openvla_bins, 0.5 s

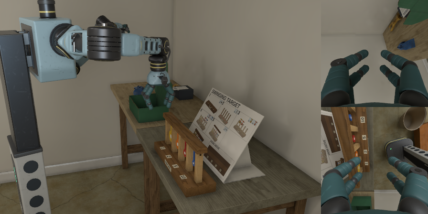R -8 -12 1147, 0 94 34, -95 10 -28, 54, tips 19 -35 131, 19 35 131, -19 35 131, -19 -35 131. L -213 -434 1790, 40 5 92, -12 99 0, 23, tips 18 20 131, 19 -20 131, -19 -20 131, -19 20 131. Base. Camera 669, 0 -94 -33

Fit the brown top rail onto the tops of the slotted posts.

done
